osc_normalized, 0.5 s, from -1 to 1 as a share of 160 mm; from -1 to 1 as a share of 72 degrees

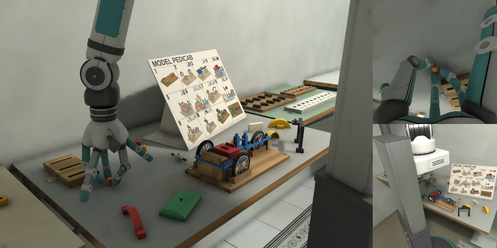R 283 465 22, 0 0 -100, 81 59 0, 24, tips 0 -20 147, 113 -36 129, 12 16 147, -12 16 146, -113 -37 129. Base. Camera -431 576 388, 87 -38 -31, -40 -91 0

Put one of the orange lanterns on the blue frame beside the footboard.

[0.000, 0.000, 0.000, 0.000, 0.000, 0.000, 1.00, 0.000, 0.060, 0.001, 0.000, 0.000, 0.000, -0.028, -0.041, 0.002, 0.028, -0.039, 0.001, 0.000, 0.000, 0.000, 0.000, 0.000, 0.000]
